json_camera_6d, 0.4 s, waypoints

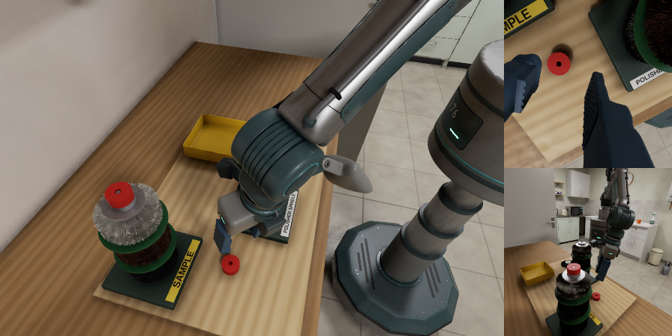R -3 111 525, -12 50 86, 87 -36 33, 46. Camera 1443, 1 -67 -74
{"arm": {"position": [-0.003, 0.111, 0.525], "rotation": [-0.474, -0.786, 0.396, 0.872, -0.359, 0.332], "gripper": 0.046}}

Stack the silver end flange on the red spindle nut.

{"arm": {"position": [0.019, 0.050, 0.494], "rotation": [-0.618, -0.786, -0.004, 0.685, -0.541, 0.487], "gripper": 0.046}}
